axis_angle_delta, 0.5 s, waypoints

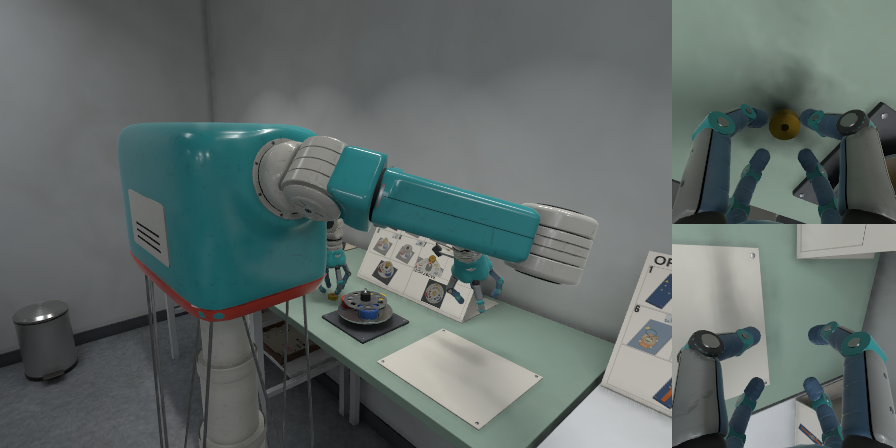R 479 -297 137, 43 -1 -90, 59 -75 29, 59, tips 0 -36 123, 37 0 123, 0 36 123, -36 0 123. L 409 131 35, 1 -1 -100, 96 -28 1, 43, tips 0 29 123, 28 0 123, 0 -28 123, -28 0 123. Base. Camera -322 -720 532, 64 73 -26, 75 -66 0

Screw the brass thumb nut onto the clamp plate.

right gripper: 5.9; thumb: 0.0 0.0 0.0; index: 0.0 0.0 0.0; middle: 0.0 0.0 0.0; ring: 0.0 0.0 0.0
left position: 0.1 -0.1 -1.0; rotation: 0.03 0.89 0.46 0.1; gripper: 4.3; thumb: 0.0 0.0 0.0; index: 0.1 0.0 0.0; middle: 0.0 0.0 0.0; ring: 0.0 0.0 0.0
base: 0.0 0.0 0.0
